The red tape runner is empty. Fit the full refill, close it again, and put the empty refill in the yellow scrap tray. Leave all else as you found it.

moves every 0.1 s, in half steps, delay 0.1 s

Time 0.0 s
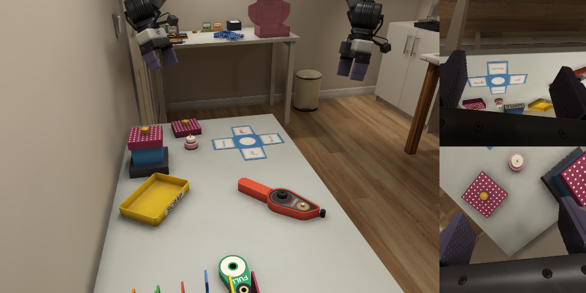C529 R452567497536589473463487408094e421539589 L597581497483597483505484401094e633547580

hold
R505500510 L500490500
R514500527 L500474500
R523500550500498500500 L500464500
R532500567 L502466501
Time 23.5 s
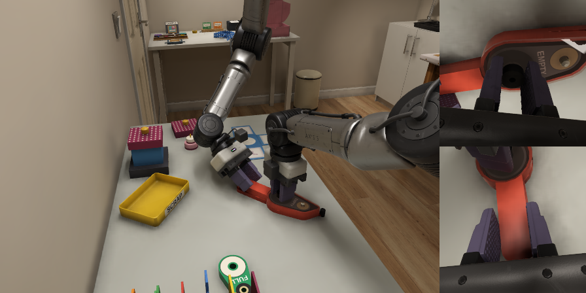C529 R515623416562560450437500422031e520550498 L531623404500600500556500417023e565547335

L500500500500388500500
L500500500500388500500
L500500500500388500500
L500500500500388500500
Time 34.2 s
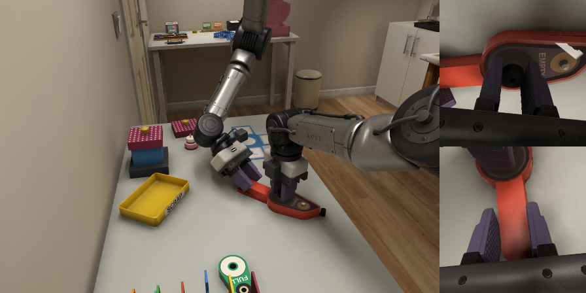C529 R515623416563560450438500422031e520550498 L531623404500600500565500424023e568549336

L500500500500388500500
L500500500500388500500
L500498500500388500500
L500498500500388500500e554526538
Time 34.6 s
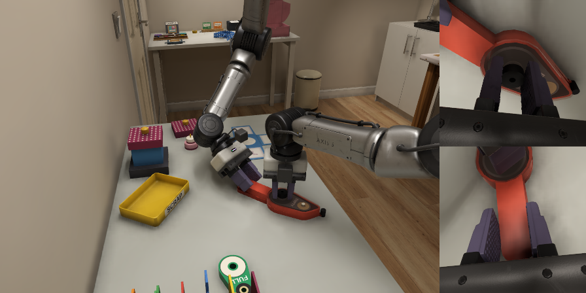C529 R515623416562560450438500422031e520550498 L531623404500600500600500496023e581557342

L500500500500388500500
L500500500500388500500
L500500500502388501500
L500498500502388501500
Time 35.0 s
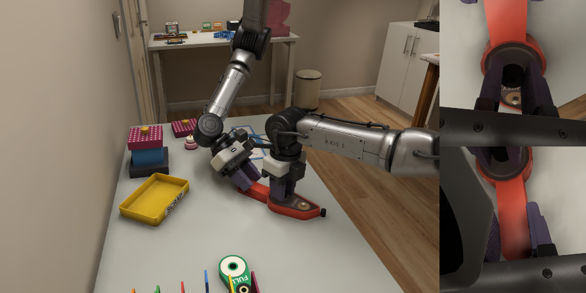C529 R515623416562560450438500422031e520550498 L531623404500600500571500571023e593562352

L500498500500388500500
L499498502501388498500e539510562
L499500502500388500500
L499500502500388500500
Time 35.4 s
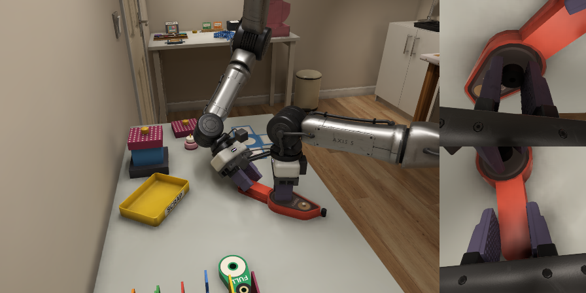C529 R515623416563560450438500422031e520550498 L531623404500600500495500600023e602566365

L501498503502388501500
L501498503502388501500e527494575
L499500502502388501500
L499500502502390501500
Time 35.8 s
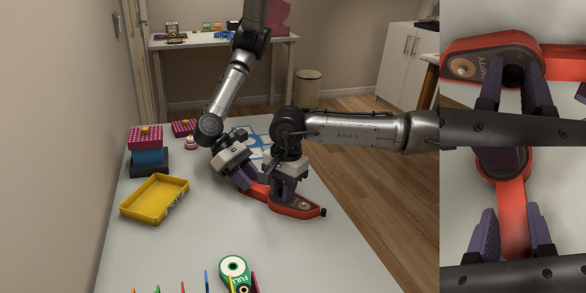C529 R515623416563560450438500422031e519550498 L531623404500600500423500564023e609565381

L499500502500396500514e512484576
L499500502500430500500
L499500502502476501500
L499500502502538501500
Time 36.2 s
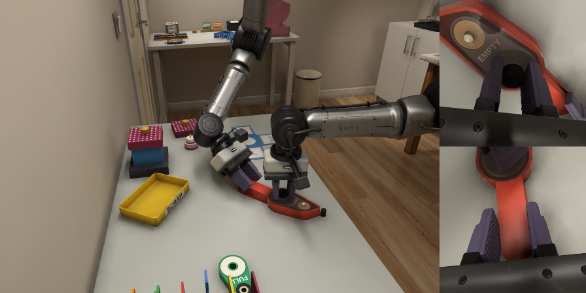C529 R515623416563560450438500422031e519550498 L532623404500600500400500500023e611562396

L497498501500586500500
L497498498499608502500e483516417
L497500501500614500500
L500500500500614500500
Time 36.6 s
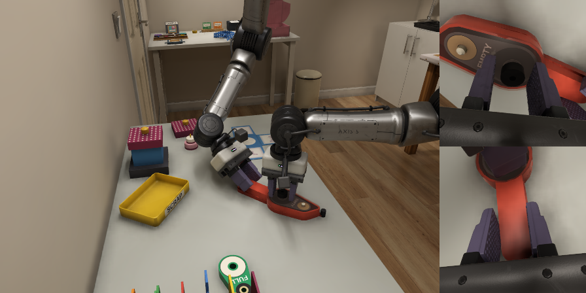C529 R515623416562560450437500422031e520550498 L531622404500600500407500537037e610565385

L499500502500614500500
L500500500500612500500e467500421
L500500500501612498500
L500500500501612498500
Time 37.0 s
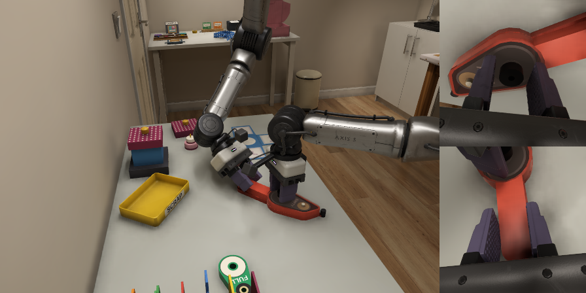C529 R515623416562560450437500422031e520550498 L531623404500600499476501597037e604566369

L499500502502612501500
L500500500502612501500
L500498500500612500500e446480439
L500498500500614500500
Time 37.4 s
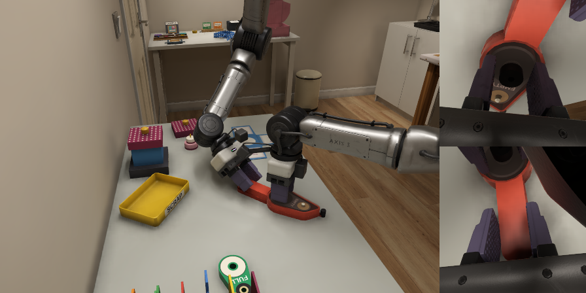C529 R515623416562560450437500422031e520550498 L531623404500600500547500588037e596564355

L498500499500614500500
L499500502500612500500
L499500502500612500500
L500500500500612500500
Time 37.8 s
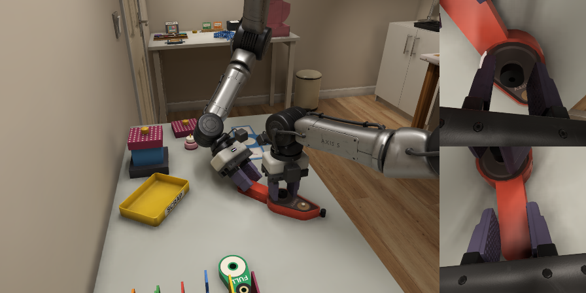C529 R515623416562560450437500422031e520550498 L531623404500600500599501514037e583558344

L500500500500612500500
L500498500500612500500
L500498500500612500462
L500500500500612500500
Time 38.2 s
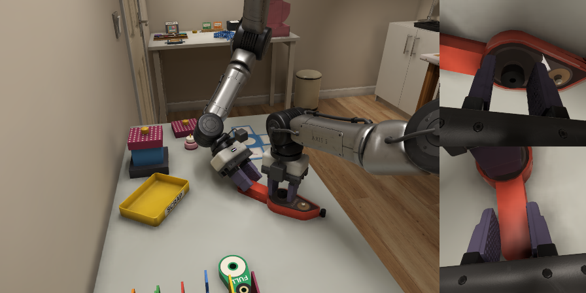C529 R515623416562560450437500422031e520550498 L531623404499600500583500445037e571551337

L502500501500606500500
L500500500500568500500
hold
hold
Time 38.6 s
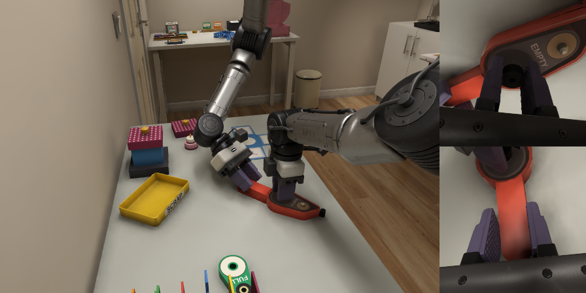C529 R515623416562560450437500422031e520550498 L531623404499600500518500402023e560543335

hold
hold
hold
L500500500501454498500
L499498502501408498500
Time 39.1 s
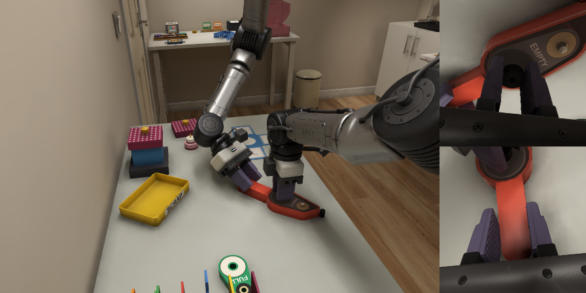C529 R515623416562560450437500422031e520550498 L531623404499600500517500401022e559543335

L502500501500388500500
L500500500500386500500e558540517
L500500500500386500500
L500500500501388498500
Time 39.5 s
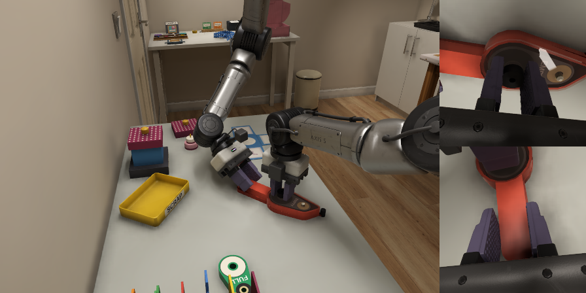C529 R515623416562560450437500422031e520550498 L531623404500600500585500447022e571551337

L500500500500388500500
L500500500500386500500
L500500500502386501500
L500498500502388501500
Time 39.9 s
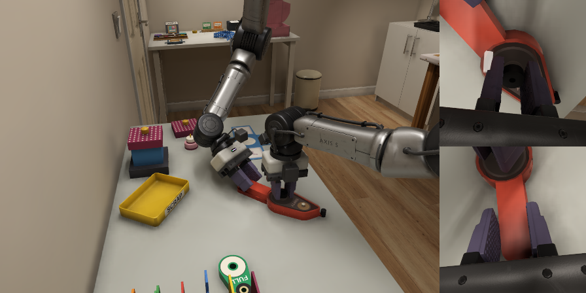C529 R515623416562560450437500422031e520550498 L531623404500600499596500528022e584558344

L500498500502388501500
L500498500502386501500e548520551
L500498500500386500500
L500498500500388500500
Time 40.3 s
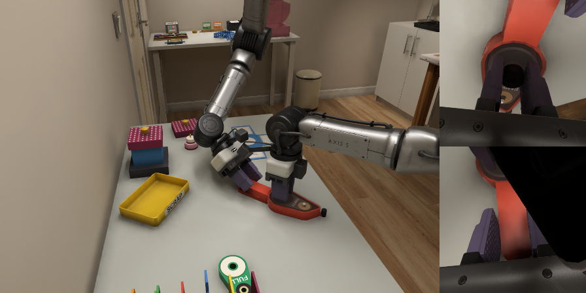C529 R515623416562560450438500422031e520550498 L531623404500600500553500585022e595564355

L501498503502388501500
L499500502502388501500
L499498502502388501500e534502570
L499498502502388501500
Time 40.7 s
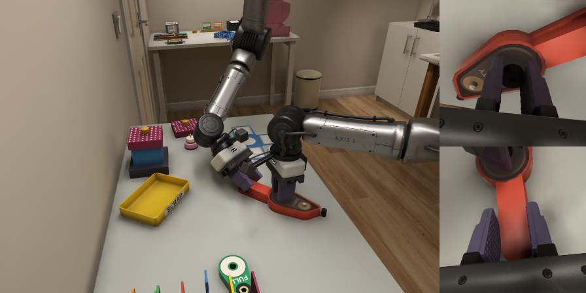C529 R515623416563560450438500422031e520550498 L531622403500600500463500593022e605566369

L499498502502388501500
L499500502500386500500e522490579
L499500502500386500500
L499498502500396500500
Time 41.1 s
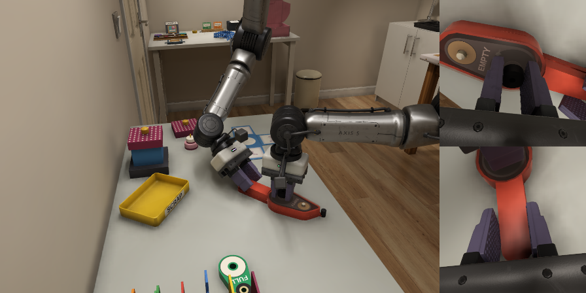C529 R515623416562560450438500422031e520550498 L531622403500600500410500544022e610565386

L499498502500434500500
L496496502499476502500
L497492501
L499492502
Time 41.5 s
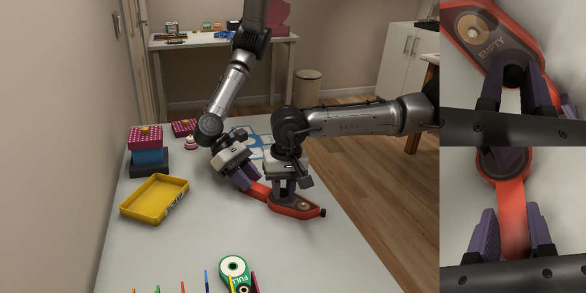C529 R515623416562560450437500422031e520550498 L531622404500600500400500495022e612562397

hold
L500498500
hold
hold
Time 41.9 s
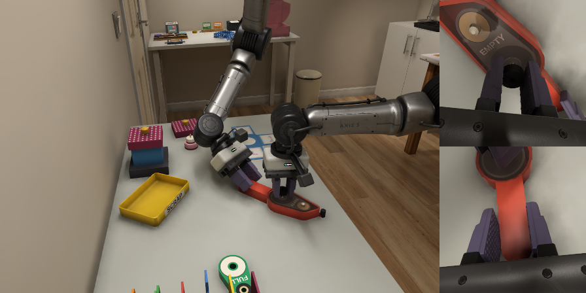C529 R515623416562560450437500422031e520550498 L531621404500600500400500496022e612562397

L498486499
L498472499e504500498
L498462499498500511500e519500495
L500460493498500522500e539500491
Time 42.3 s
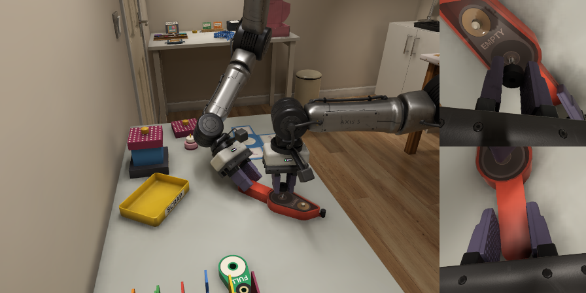C529 R515623416562560450437500422031e520550498 L531617404499600500400499496022e612562397

R501490498 L510460476498500538500e572500479
R500476500 L518462455495500551500e598498459
R503462499 L530478436493500557500e615492439
R499454497 L533494427494500560500e618484427
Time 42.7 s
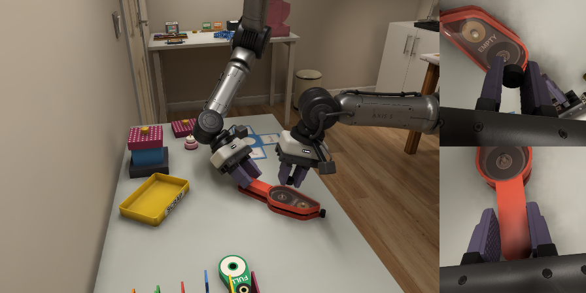C529 R515620416562560450437500422031e520549500 L534609397469595497405469496022e626562392

R491456480 L538504420494500560500e613474424
R483464459 L539504418494500560500e603466432
R476482436 L540504419494500560500e590462450
R472498424 L540504424495500553500e573464470
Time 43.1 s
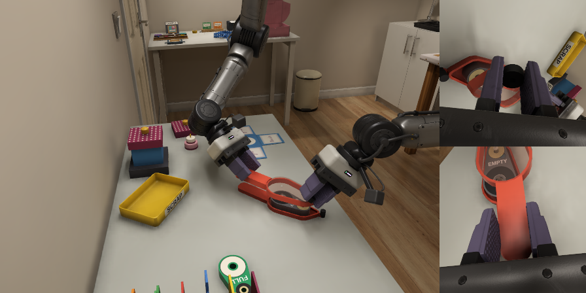C529 R513611410562560450437500422031e518548501 L542609380432573493427432499022e650557377

R472506427 L540504431498500534500e550472472
R475510438 L534506441499500513500e534480464
R484516457 L526506455e520488468
R490522478 L519504469e513492475
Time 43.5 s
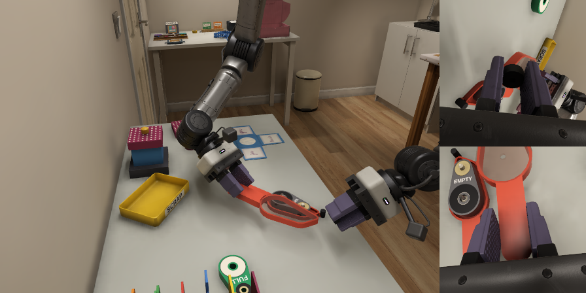C529 R507613395562560450437500422031e513555488 L550610366419557491442418500022e662551370

R495522492 L510502487e506494487
R499516497 Le502498497
R500508500
hold
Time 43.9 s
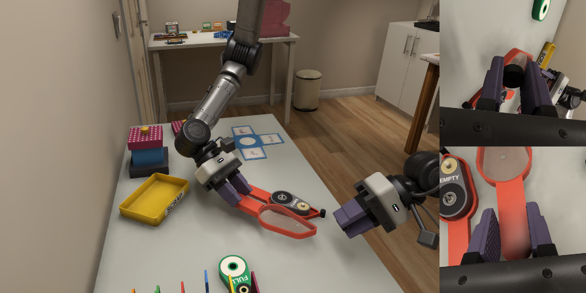C529 R507617393562560450437500422031e512557484 L552611364419557491442418500022e664549366

hold
R499520502
R499538502
R500540500
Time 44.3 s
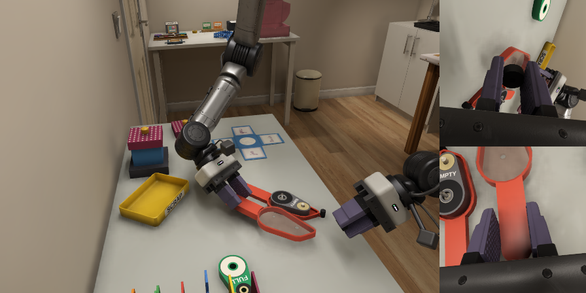C529 R506620394562560450437500422031e512558483 L552611364419557491442418500022e664550367

R500532500500502500518
R500518500
R500508500500500500500
hold
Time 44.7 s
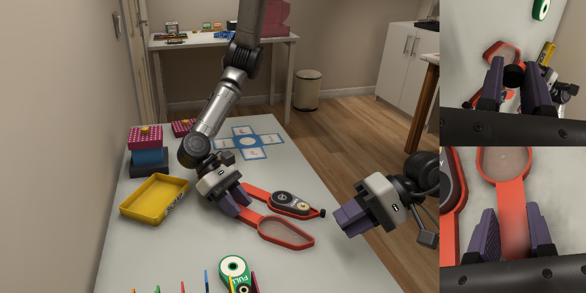C529 R507625394562559449437500423031e513559480 L552611364419558491442418500022e664550367

hold
hold
hold
hold
R499492502
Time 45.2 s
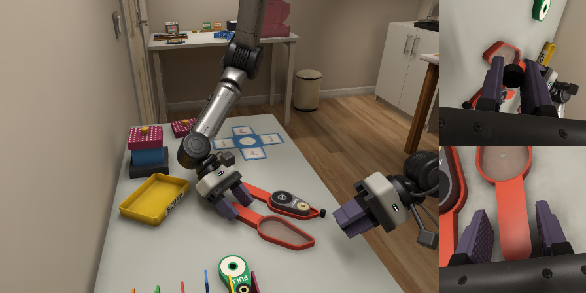C529 R507626394562560449437500422049e513559480 L552611364419558491442418500022e664550367

R500482500
R500472500
R503466499500500500525
R520458505
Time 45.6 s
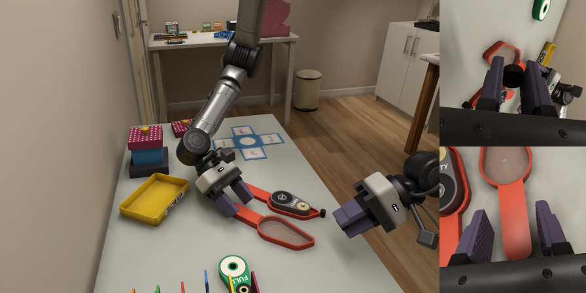C529 R507622394562560449437500422049e512558482 L552611364419558491442418500022e664550367

R544454513e531486533
R569462521499500497500e549484539
R586472525
R590478525
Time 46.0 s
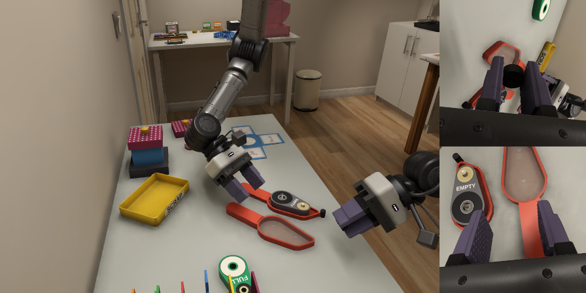C529 R515613396562560449437500422057e518556489 L552611364419558491442418500022e664550367

R582482523498500499500
R559498515
R536514510
R516518505
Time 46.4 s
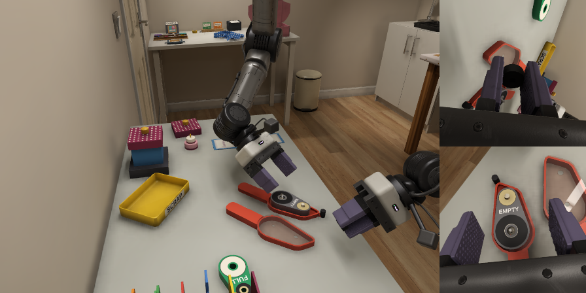C529 R532610401562559449437500423074e529552496 L552611364419558491442418500022e664550366

R504514500
hold
hold
R499500502
